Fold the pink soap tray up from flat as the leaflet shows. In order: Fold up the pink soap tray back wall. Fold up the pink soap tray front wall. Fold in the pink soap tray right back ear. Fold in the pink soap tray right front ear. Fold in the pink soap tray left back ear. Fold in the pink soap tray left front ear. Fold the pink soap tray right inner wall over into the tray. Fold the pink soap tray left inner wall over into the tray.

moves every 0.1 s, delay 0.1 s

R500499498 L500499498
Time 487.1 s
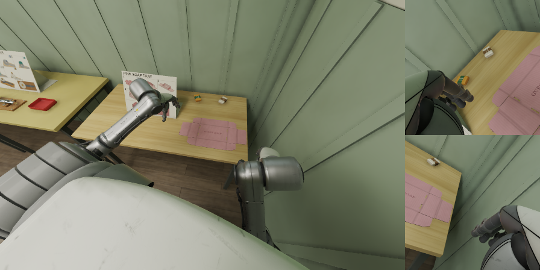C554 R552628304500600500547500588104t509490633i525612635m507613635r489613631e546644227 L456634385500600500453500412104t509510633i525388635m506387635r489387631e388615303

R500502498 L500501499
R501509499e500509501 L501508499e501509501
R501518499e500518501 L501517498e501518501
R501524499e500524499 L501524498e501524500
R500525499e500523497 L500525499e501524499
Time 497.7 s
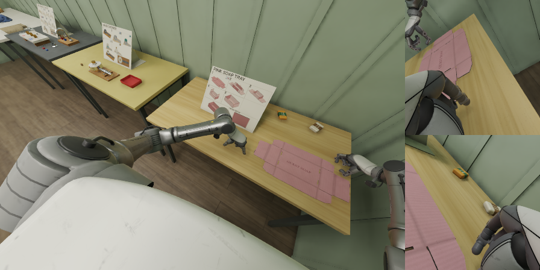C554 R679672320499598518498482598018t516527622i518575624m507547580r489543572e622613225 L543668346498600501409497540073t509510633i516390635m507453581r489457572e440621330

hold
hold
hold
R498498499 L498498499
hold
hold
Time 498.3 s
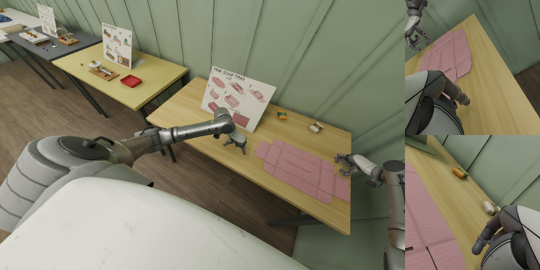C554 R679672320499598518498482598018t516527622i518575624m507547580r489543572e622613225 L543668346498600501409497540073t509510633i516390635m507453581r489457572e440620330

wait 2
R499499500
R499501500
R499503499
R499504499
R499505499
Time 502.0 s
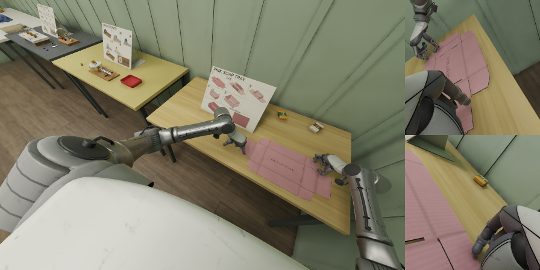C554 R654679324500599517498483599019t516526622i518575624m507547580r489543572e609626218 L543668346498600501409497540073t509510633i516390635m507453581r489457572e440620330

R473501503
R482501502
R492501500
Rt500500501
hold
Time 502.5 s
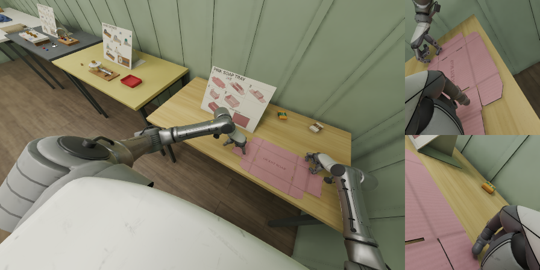C554 R646679326500599517498483599019t516526622i518575624m507547580r489543572e606629217 L543668346498600501409497540073t509510633i516390635m507453581r489457572e440620330

R496501500
R486501502
R474502504t500499500
R468502504 L498499499
R466501504
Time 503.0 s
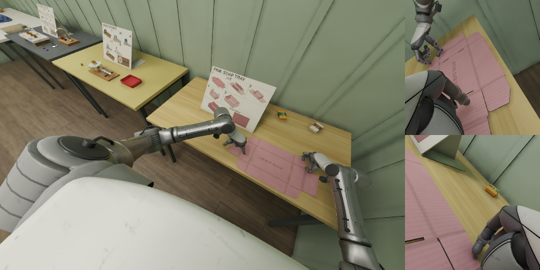C554 R638679327500599517498483599018t516527622i518575624m507547580r489543572e601632216 L543668346498600501409497540073t509510633i516390635m507453581r489457572e440620330

R467501505
R468501505
R467501505 L499500499
R467501505
R467501504e477510504
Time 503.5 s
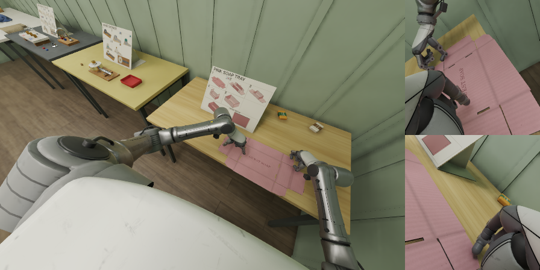C554 R623679330500599517498483599019t516526622i518575624m507547580r489543572e593636216 L543668346498600501409497540073t509510633i516390635m507453581r489457572e440621330

R467501504 L499499499
R467501505
R469498506499501500500
R477481508495505501500 L499499499
R484464513490509502500
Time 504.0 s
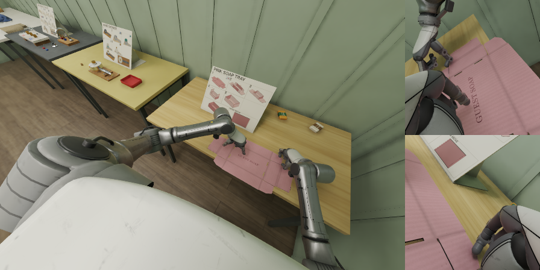C554 R608677333500599514500486599019t516526622i518575624m507547580r489543572e582640220 L543668346498600501409497540073t509510633i516390635m507453581r489457572e440621330

R478464523486511503500e498492546
R465476532485512503500t500501500e505486552 L499500499
R458487537485512503500e512480554 L499500499
R456492538485512502500e514475556
R456496537485512502500e510471559 L500499498
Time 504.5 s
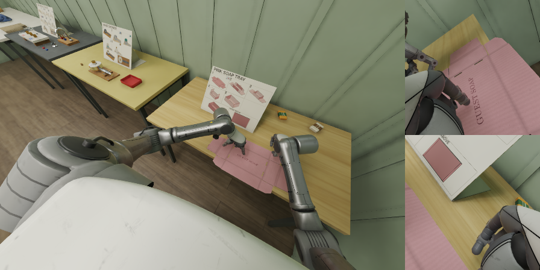C554 R591666348495599489521512597018t516526622i518575624m507547580r489543572e585633244 L543668346498600501409497540073t509510633i516390635m507453581r489457572e440621329

R457499536486512502500e505467560 L499499498
R462509532486512503500e501465556 L499499498
R469516527487511503500e493468550
R482513515492507502500e491481531
hold
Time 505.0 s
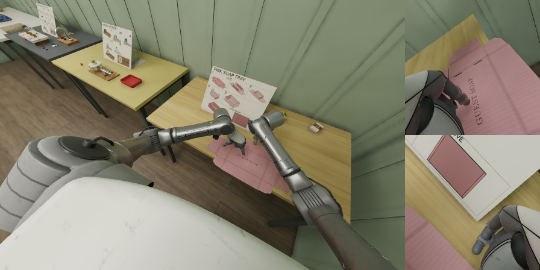C554 R574671362487594468538535586018t516527622i518575624m507547580r489543572e585618268 L543668345498600501409497540073t509510633i516390635m507453581r489457572e440621329

hold
hold
hold
hold
R500500500
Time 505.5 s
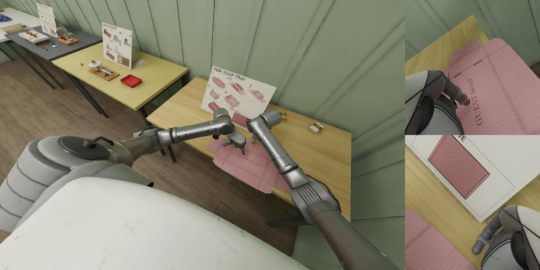C554 R574671363487594468538534586018t516527622i518575624m507547580r489543572e585618268 L542668345498600501409497540073t509510633i516390635m507453581r489457572e440621329

R501500499
L501499498
R501499499500501500500
R500499499
R500499499500500500500
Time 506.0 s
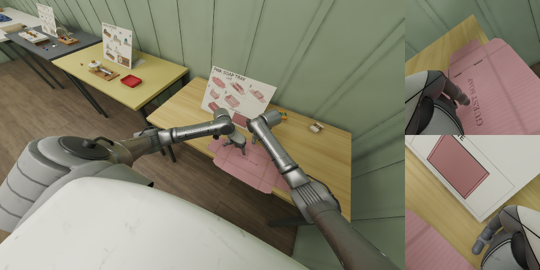C554 R574671363486594469538534586018t516527622i518575624m507547580r489543572e585618269 L543668345498600501409497540073t509510633i516390635m507453581r489457572e440621329

R500500499 L500501499
R500502499 L500503499
R500504499 L500505498
R500505499 L500505498
R500504499500499500500 L500505498500499500500
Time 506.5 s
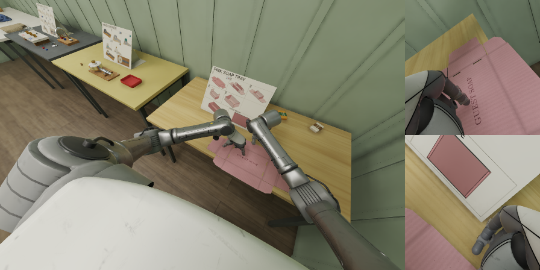C554 R574673363486594468538534586018t516527622i518575624m507547580r489543572e584619269 L543670345498600501409497540073t509510633i516390635m507453581r489457572e440621328

R500504499 L500505499
R500504499 L500505499
R500505499 L500505499
R500505498 L500505498
R500504498501499500500 L500505498
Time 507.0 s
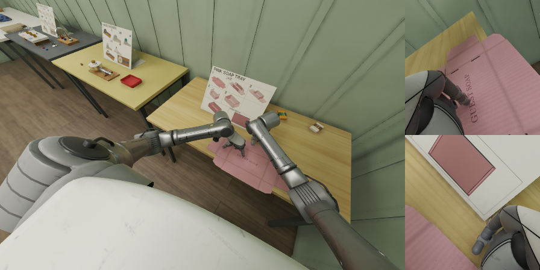C554 R574676363487594468537535586018t516527622i518575624m507547580r489543572e584619269 L543673345498600501408498540073t509510633i516390635m507453581r489457572e440622327

R500504499 L500505499
R501504499 L500504499
R500503499 L500504499
R500503499 L500503499
R500503499 L500503499
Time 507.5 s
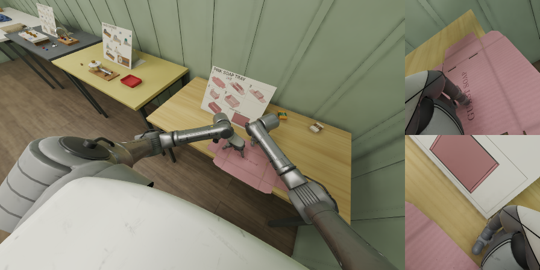C554 R575678363487594469537534587018t516527622i518574623m507547580r489543572e583619268 L543676345498600501408497540073t509510633i516390635m507453581r489457572e440623327

R500504498 L500503498
R499506498 L500504499
R500499499i499503501 L500499500i500498499
hold
R500499498i499504501 Li501497499
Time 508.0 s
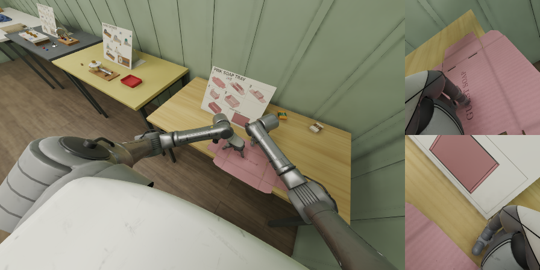C554 R575678363487594469537534587018t516527622i517574623m507547580r489543572e583619269 L543676345498600501408498540072t509510633i516390635m507453581r489457572e441623327

hold
L500499498i500495499
hold
R500500498 L500501498
R498501494i499502501 L500508499
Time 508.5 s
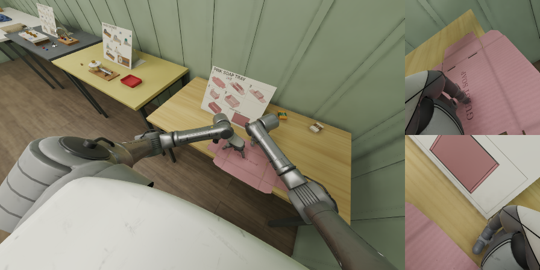C554 R575678363487594469537534587019t516527622i517575623m507547580r489543572e583619268 L543676345498600501408498540074t509510633i517386633m507453581r489457572e441623327

R495501490499500501500 L500515499i500501500
R494502488 L499515499i500502501
R495502490i500500501 Li499502501
R498504493 L500514499500499503500i500503501
Ri501494500
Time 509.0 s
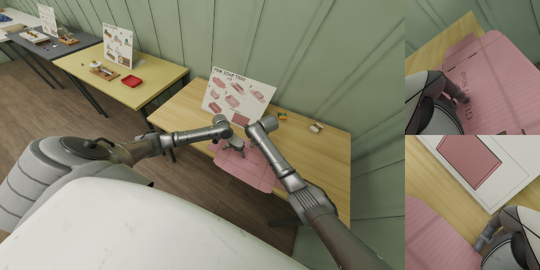C554 R573677361487594469536533587022t516527622i516582624m507547580r489543572e584622267 L544678346500600501408500540076t509512633i517386634m507453581r489457572e441624327

R499505496i501492500 Lt500498501
Ri501491500 Li499503501
Ri501490500 Lt500497501
Ri501489499 Li499504501
Ri502488499 Lt500496501
Ri502487498
Ri502486498 Lt501495501i499505501
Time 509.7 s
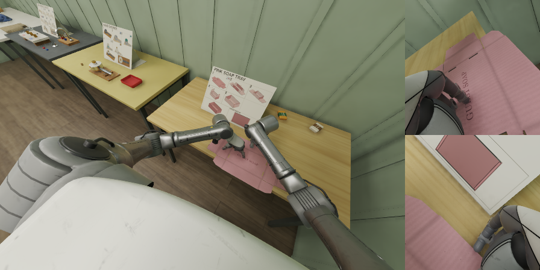C554 R573677361487594470537533587021t516527622i516580625m507547580r489543572e584622266 L544677345501600500408501540076t508512632i517387634m507453581r489457572e441624327

Ri502485498 Lt501494502i499507502
Ri502485497 Li499508502
Ri502484497 Lt501493502i499510503
Ri503483496 Lt501493502i499512503
Li499513503
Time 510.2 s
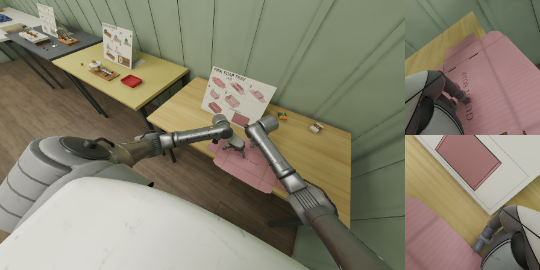C554 R573677361487594470537533587020t516527622i517579625m507547580r489543572e584622266 L544677345501600500408501540076t508513632i517387634m507453581r489457572e441624327

Ri503482495 Lt501492502i499514503
Ri503481495 Lt501491503i499515504
R498503494i503481494
R498501494i503480494 Lt501490503
R498498494 Lt502489503i499514503
R498494494i504479493
R497491494i504478493e505498500
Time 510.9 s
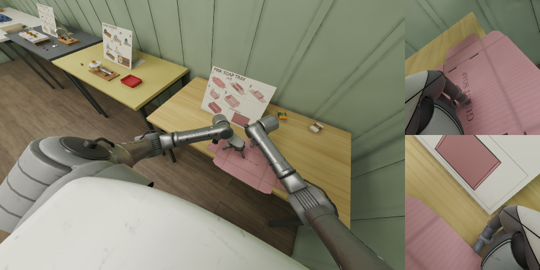C554 R573676360487594469537534587020t516527622i516579625m507547580r489543572e584621266 L544677345501600500408501540076t508513632i517389635m507453581r489457572e441624327

R496489492i504477492e508497499 Lt502488503
R494488490e512495499 Li498514503
R493488490i504476491e515493499 Lt502487504
R497492497i504476490e515489505
R503499505i504476490e509488510 Lt502488503i497515503
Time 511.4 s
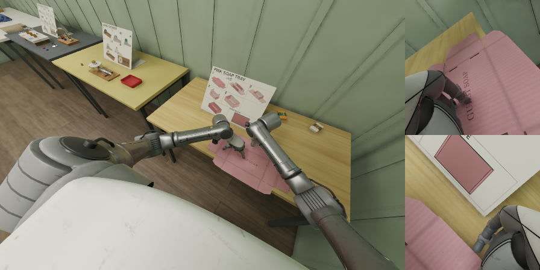C554 R572670359487594470537533587019t516527622i517576624m507547580r489543572e591618266 L544677345501600500408501540076t508512632i518388634m507453581r489457572e441624327

R507514508e500492510 Lt502489503
R510526508i499505503e495497507 Li497515503
R507525501i497516507 Li497515503
R503514494i497518508
R499504490i498513505 Lt501490503
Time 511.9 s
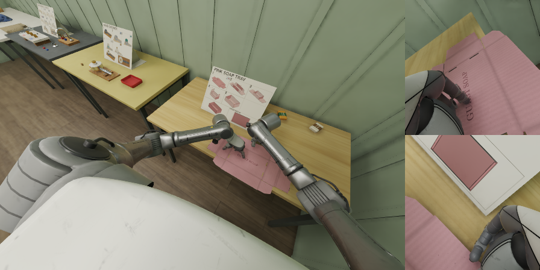C554 R575677361486594468536535586014t516527622i519566620m507547580r489543572e591617268 L544677345501600500409501540076t508512632i517388634m507453581r489457572e441624327

R497501490i498509503 Lt501490502i497515503
R498498493i499506502 Lt501491502
R499496497
R500494499
R500492498i499501500 Lt501492502
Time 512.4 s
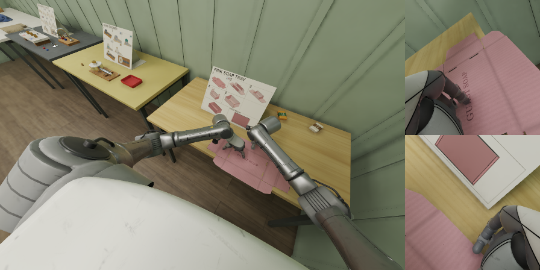C554 R574676358486594468536534587019t516527622i517577625m507547580r489543572e592619266 L544677345501600500409501541076t508513632i517388634m507453581r489457572e441624328

R499490497 Lt501493502
R498490497i500499499
R498490496i500497499
R497490495 Li497514503
R497489492499499500500i500498500 Lt501493502
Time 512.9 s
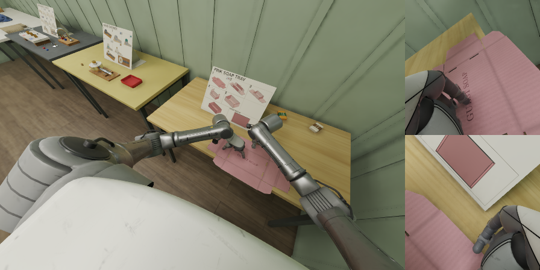C554 R573671356486594468536534587019t516527622i517576624m507547580r489543572e593619264 L544677345501600500409501541077t508513632i517388634m507453581r489457572e441624327

R496489490499497500500
R498489485500492500500
R501491481500487500500
R502494481499486500500
R502497484499488501500
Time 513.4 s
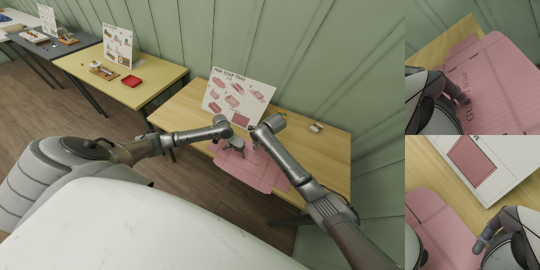C554 R572666349491594467525534591018t516527622i517575624m507547580r489543572e598620259 L544677345501600500409501541076t508513632i516388634m507453581r489457572e441624328

R501499486499490501500
R502500486499490501500
R501503483500488500500
R501505479500486500500
R500504485500490500500
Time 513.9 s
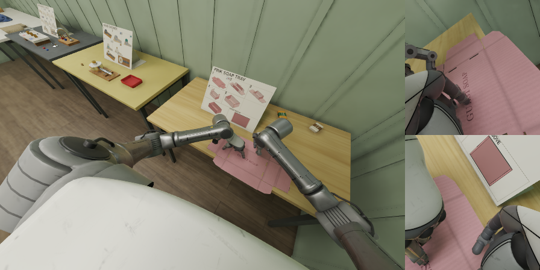C554 R572666341498594466506534594018t516527622i517575624m507547580r489543572e604621251 L544677345501600500409501541076t508513632i516389634m507453581r489457572e441624328

R500502494499496501500
hold
hold
R501500500500500500500
R501500500
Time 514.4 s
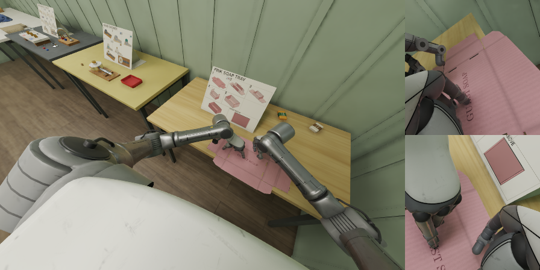C554 R572666338500594465500535594018t516527622i517575624m507547580r489543572e605621250 L544677345501600500409501541076t508513632i516389634m507453581r489457572e441624328

hold
hold
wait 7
R498488516500506500500
R497478533500512500500e490487532
R500479544500514500500
